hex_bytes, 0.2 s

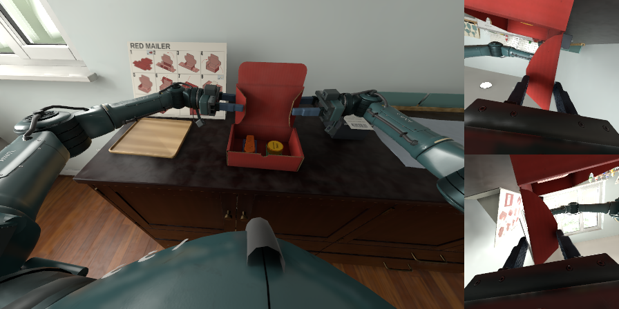R 197 244 450, -100 7 7, -7 0 -100, 56. L 26 244 469, 99 6 -10, 10 -2 99, 48. Base. Head 9 46. Camera 399, 0 72 70, 100 0 0

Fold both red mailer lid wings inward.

800800800800800800888800800800800800800A29800800800800800
